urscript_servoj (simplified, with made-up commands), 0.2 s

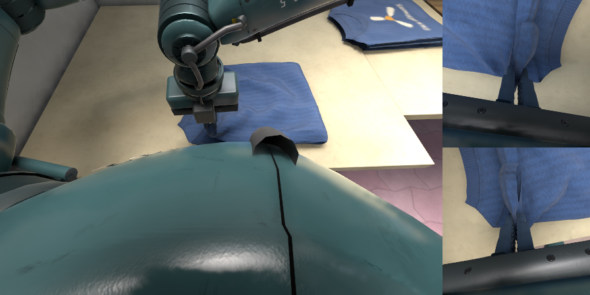R joints 117 -4 -105 107 -75 70 91, 311 84 840, 13 -2 -99, 25 -97 6, 5. L joints 94 33 -91 89 -85 88 -110, 506 132 839, 1 -5 -100, -24 97 -5, 7. Torso joints 246. Base. Head 12 62. Camera 92 13 1155, 46 10 -88, 21 -98 0
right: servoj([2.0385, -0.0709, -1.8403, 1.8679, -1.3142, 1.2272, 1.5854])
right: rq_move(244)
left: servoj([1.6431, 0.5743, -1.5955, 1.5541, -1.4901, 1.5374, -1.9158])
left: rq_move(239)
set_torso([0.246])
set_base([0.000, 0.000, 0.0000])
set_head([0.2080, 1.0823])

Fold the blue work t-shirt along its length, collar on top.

right: servoj([2.0152, -0.0957, -1.8661, 1.8604, -1.3434, 1.2033, 1.6046])
right: rq_move(255)
left: servoj([1.6149, 0.5907, -1.6036, 1.5676, -1.5106, 1.5065, -1.9195])
left: rq_move(241)
set_head([0.2076, 1.0798])
